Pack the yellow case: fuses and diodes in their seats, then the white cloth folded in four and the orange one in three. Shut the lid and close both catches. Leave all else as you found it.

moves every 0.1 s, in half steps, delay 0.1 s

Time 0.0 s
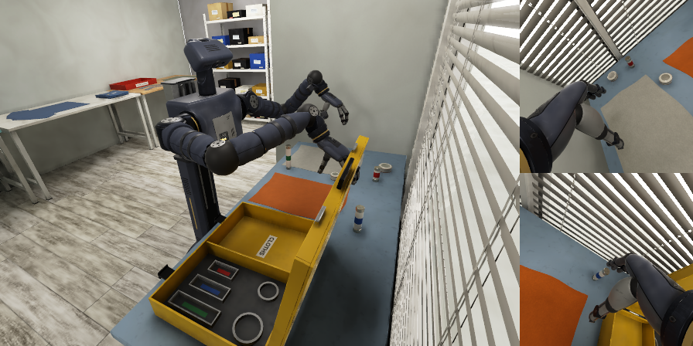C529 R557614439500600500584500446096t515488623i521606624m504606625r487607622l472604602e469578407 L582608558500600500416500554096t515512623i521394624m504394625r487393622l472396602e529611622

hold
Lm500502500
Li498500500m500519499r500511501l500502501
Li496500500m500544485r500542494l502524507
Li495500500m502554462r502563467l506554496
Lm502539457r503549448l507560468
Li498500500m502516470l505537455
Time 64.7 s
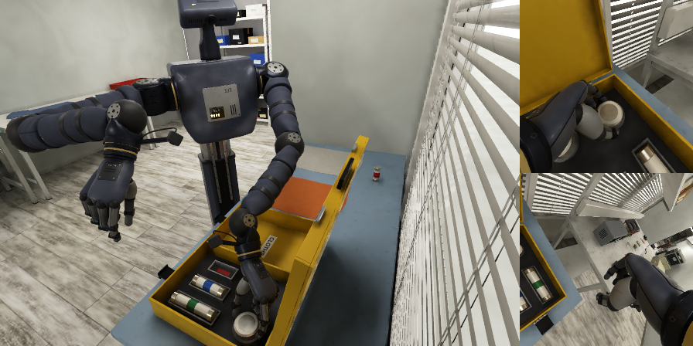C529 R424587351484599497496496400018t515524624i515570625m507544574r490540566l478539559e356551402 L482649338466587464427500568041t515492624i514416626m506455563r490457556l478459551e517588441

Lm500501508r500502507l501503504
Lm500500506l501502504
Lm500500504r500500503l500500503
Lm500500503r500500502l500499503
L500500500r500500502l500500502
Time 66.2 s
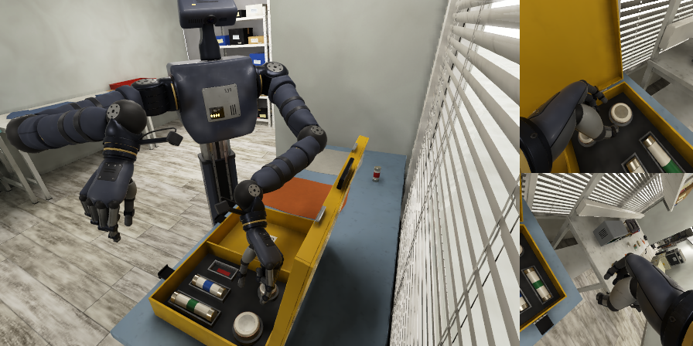C529 R424587351484599497496496400018t515524624i515570625m507544574r490540566l478539559e356551402 L487634350464586463426497567033t515487624i515420626m506457574r490459566l479461560e536585444

L548470599502498510500t501497500i501504500l500500499
L550472601502498510500t500498500i500501500l500500499e590502565
L551472598502498510500t500496500i500506500m500500499e588494571
L555474596502498510500t499500500i500499500m500499500l500500501e582492577
L559476595500498511500t500501500m500500501e579492585
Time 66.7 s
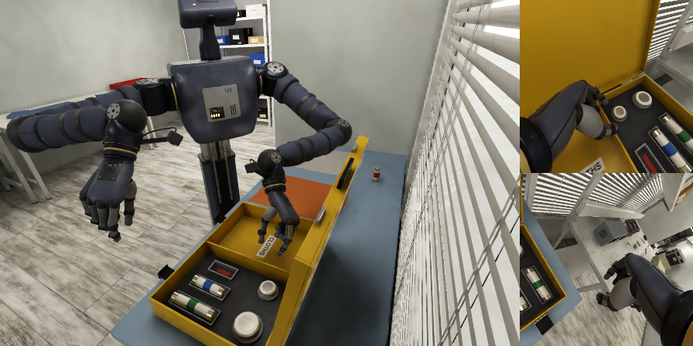C529 R424587351484599497496496400018t515524624i515570625m507544574r490540566l478539559e356551402 L499625376457582463425491565026t515482624i515425626m506457574r490460566l479461559e561586461

L561476594500500511500m500500501e575486591
L564476593500500511500e571478599
L566478590500498511500e565472605
L569480589500498511500e560464614
L573480587499498509500e552454621
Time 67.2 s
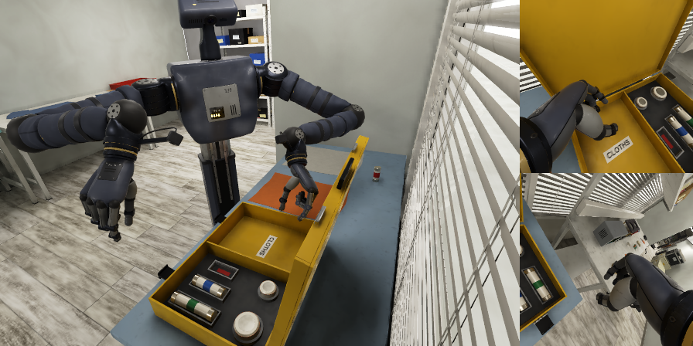C529 R424587351484599497496496400018t515524624i515570625m507544574r490540566l478539559e356551402 L516618400450578461425484564029t515484624i515423626m506457575r490459566l478461560e580582486

L575482587499498509500e544444629
L576484584499498509500e533434633
L579486581497498508500e521422636
L581488580497498508500
L583490579497498508500
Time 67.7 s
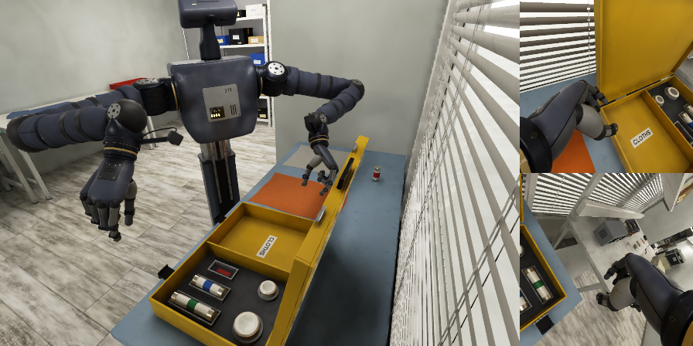C529 R424587351484599497496496400018t515524624i515570625m507544574r490540566l478539559e356551402 L536614423446573458425480563029t515484624i515423626m506457575r490459566l478461560e590566520

L584490577497496508500
L587494573497496508500
L589498573494498507500
L589500573494498507500
L589502573494498507500
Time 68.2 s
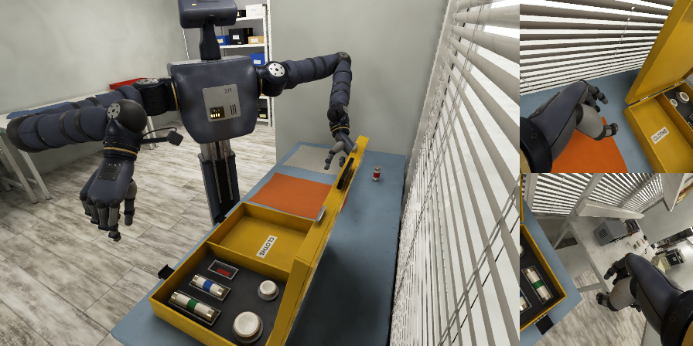C529 R424587351484599497496496400018t515524624i515570625m507544574r490540566l478539559e356551402 L558612443442567454425478562029t515484624i515423626m506457575r490459566l478461560e583542549

L590502570493496505500
L590506570491496504500
L587510569491498504500
L587516569491498504500
L586520571491498504500
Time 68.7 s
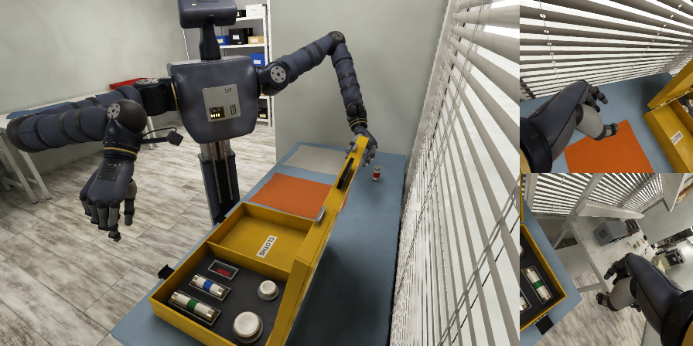C529 R424587351484599496496496400018t515524624i515570625m507544574r490540566l478539559e356551402 L582613462441562448424479561029t515484624i515423626m506457575r490459566l478461560e577522554

L585524574488498503500
L581528575488498503500
L577532575487496501500
L573536577486496501500
L568540579485498500500
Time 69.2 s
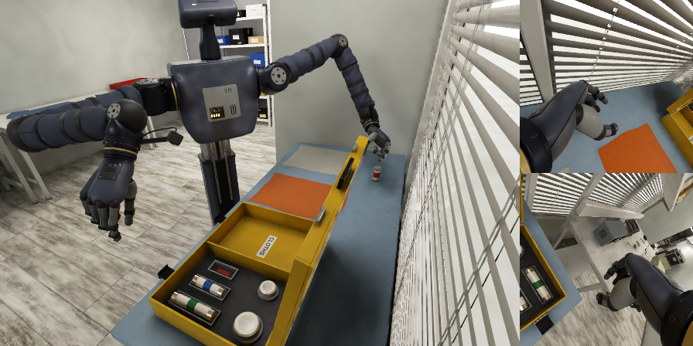C529 R424587351484599497496496400018t515524624i515570625m507544574r490540566l478539559e356551402 L604620482442554440422485561029t515484624i515423626m506457575r490459566l478461560e579525551

L561546584485498500500
L553550586484498498500
L547554587484498498500
L536550580484500498500
L525544570486500497500
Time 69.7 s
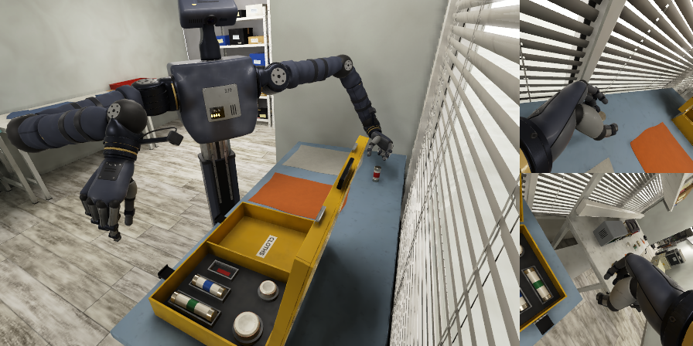C529 R424587351484599497496496400018t515524624i515570625m507544574r490540566l478539559e356551402 L619633504443546432421495562029t515484624i515423626m506457575r490459566l478461560e584545547

L515532550490500497500
L508520531495500498500
L503510514
hold
hold
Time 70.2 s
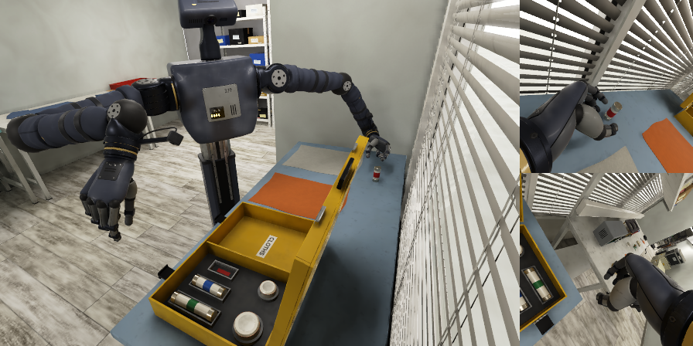C529 R424587351484599497496496400018t515524624i515570625m507544574r490540566l478539559e356551402 L622639514444543429422500562029t515484624i515423626m506457575r490459566l478461560e584562544

hold
L500504496
L500508489
L501518480
L502526471
L501532465
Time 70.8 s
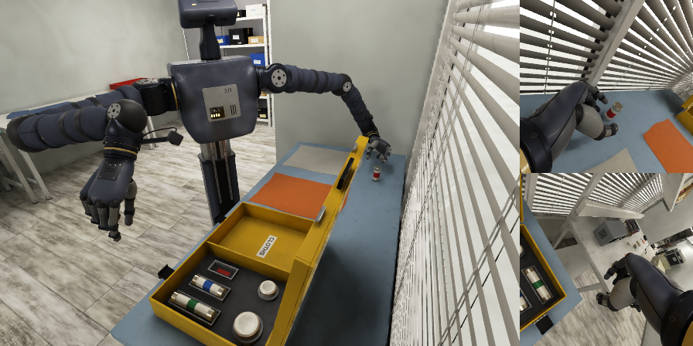C529 R424587351484599496496496400018t515524624i515570625m507544574r490540566l478539559e356551402 L622641512444543429422500562029t515484624i515423626m506457575r490459566l478461560e584564543

L500532461
L498528462
L494522468
L490512474
L486506482t500495500i500505500
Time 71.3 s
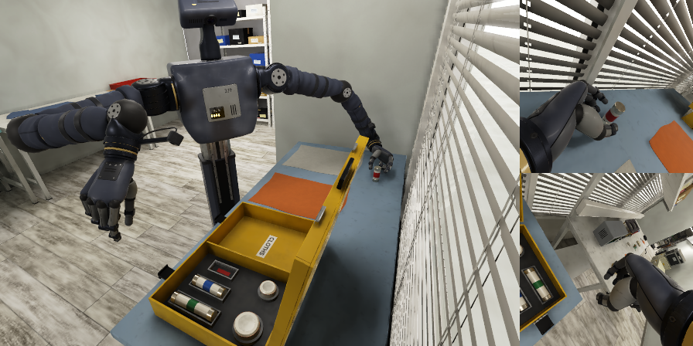C529 R424587351484599497496496400018t515524624i515570625m507544574r490540566l478539559e356551402 L622648502444543429422500562029t515484624i515423626m506457575r490459566l478461560e584569540

L491502488
L495502493t500495500i500506500
L497500497t500496500i500506500
Lt500496500i500506500
Lt500496500i500506500
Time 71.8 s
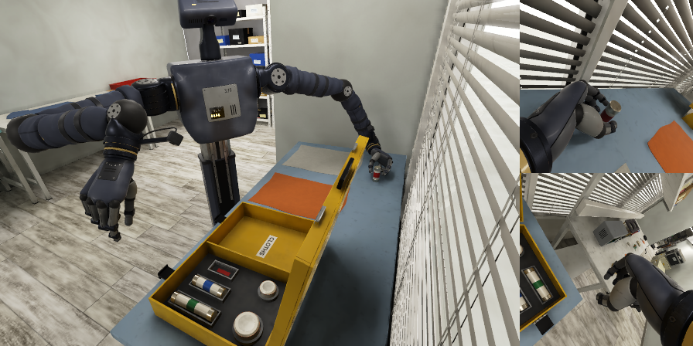C529 R424587351484599497496496400018t515524624i515570625m507544574r490540566l478539559e356551402 L619650499444543429422500562021t515478624i515429626m506457575r490459566l478461560e584568540

Lt500496500i500506500
Lt500496500i500506500
Lt500496500
Lt500497499i500505498l501500499
Lt500491497i501511496m500500497r500500498l501500498
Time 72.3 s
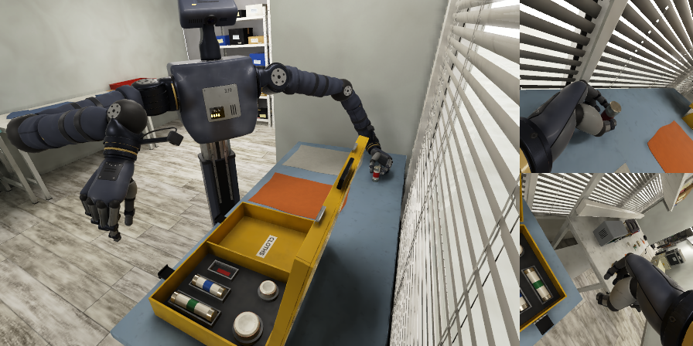C529 R424587351484599497496496400018t515524624i515570625m507544574r490540566l478539559e356551402 L619649499444543429422500562013t515474625i515435626m506457575r490459566l478461560e584568540

L500500500t501485496i502516495r500500497l501500497
Lt501483495m500500497r500500497
L500498500m500500497r500500497l501500497
L500492500m500500497r500500497
L499482498i503515495m500500497r500500497l500500498
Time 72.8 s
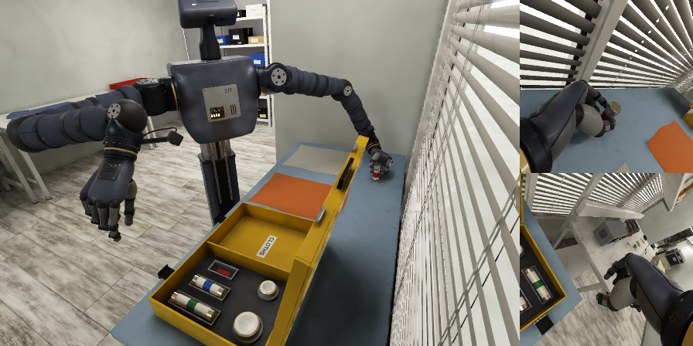C529 R424587351484599497496496400018t515524624i515570625m507544574r490540566l478539559e356551402 L619649499444543429422500562012t515473624i515437626m506456571r490460562l479461556e584568540

L490468491501502497500t502485496m500500497r500500497l500500498
L477456481505506491500
L458446465509512486500m500500497r500499497l500499498
L442442450514516482500
L428444438515518479500m500500497l500499498
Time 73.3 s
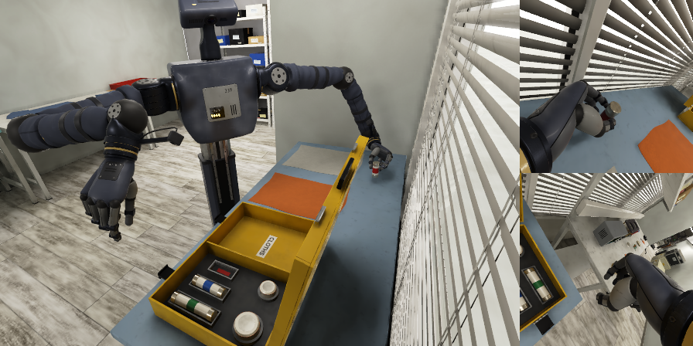C529 R424587351484599496496496400018t515524624i515570625m507544574r490540566l478539559e356551402 L615641495444549433424502565012t515473624i516437626m506456566r490460558l479460553e585553545

L422450434515520477500
L419456431513522478500m500499498r500499499l500499499
L418460429513522478500
L416464428510520477500e482464520
L416468428508520477500r499498499e487480516
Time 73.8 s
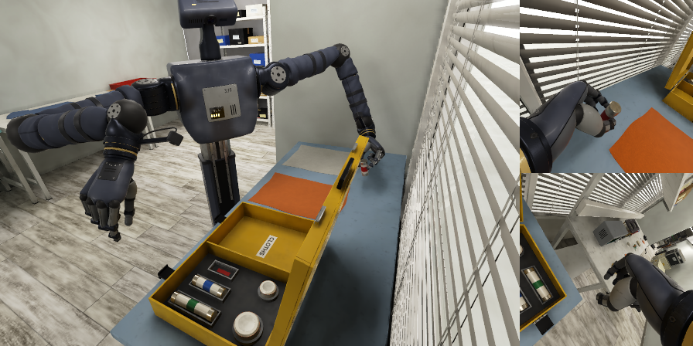C529 R424587351484599496496496400018t515524624i515570625m507544574r490540566l478539559e356551402 L594629478445568451438506578012t515473624i516437626m506455563r490458556l478459551e581533551

L414470429509520479500e493492509
L414474429509520479500
L414478429506520478500
L412480429506520478500
L410482430506520478500
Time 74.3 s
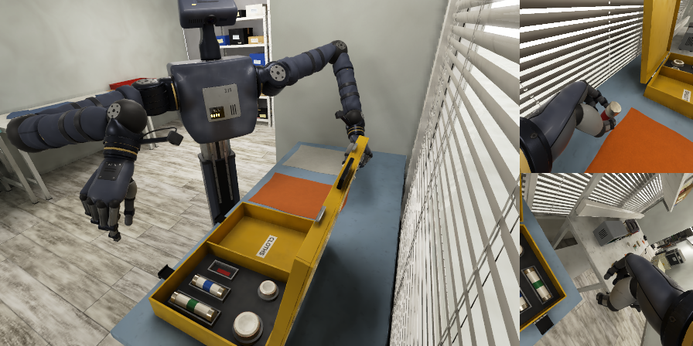C529 R424587351484599496496496400018t515524624i515570625m507544574r490540566l478539559e356551402 L572623459453582467455510589012t515473624i516437626m506455563r490457556l478459551e580532553

L410486430506520478500
L411488427505520479500t503484496
L410490430505520479500
L411494432505520479500
L409496433504520477500e507640420
